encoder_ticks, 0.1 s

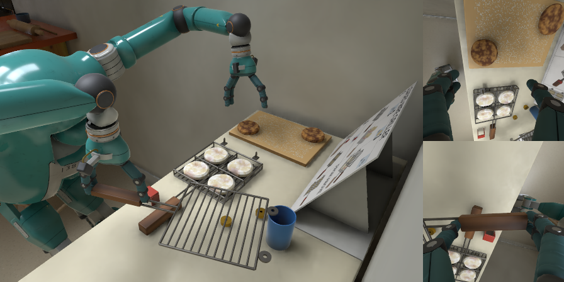R joints 150 75 -101 120 -63 81 61, 426 -159 124, -1 1 -100, -99 -15 1, 113, tips 0 -66 146, 12 64 147, -12 64 147. L joints 126 95 -84 99 -72 80 17, 549 344 133, 21 -15 -97, 94 -23 24, 118, tips 0 68 145, 12 -67 147, -12 -68 147. Torso joints 348. Base. Camera 832 -554 608, -34 76 -56, 91 41 0
3750,2901,894,3411,1336,2967,2742,113,0,-66,146,12,64,147,-12,64,147,3486,3132,1090,3174,1225,2961,2247,118,0,68,145,12,-67,147,-12,-68,147,348,0,0,2048

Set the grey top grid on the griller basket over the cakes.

3759,2902,903,3434,1336,2965,2659,98,0,-8,140,12,17,145,-12,16,145,3496,3062,1101,3178,1225,2973,2325,118,0,68,145,12,-67,147,-12,-68,147,347,0,0,2048
